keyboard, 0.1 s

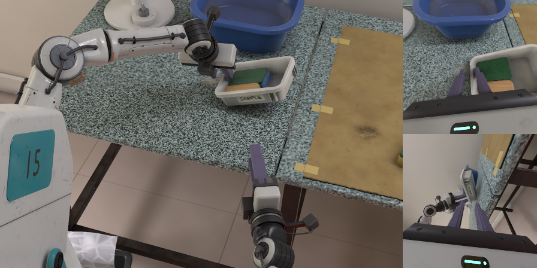R 118 953 893, -7 0 100, 0 100 0, 32. L 52 955 1183, 25 81 53, 95 -12 -28, 31. Camera 1004, 0 70 71, 100 0 0

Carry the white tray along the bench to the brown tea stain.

L> d1 x1
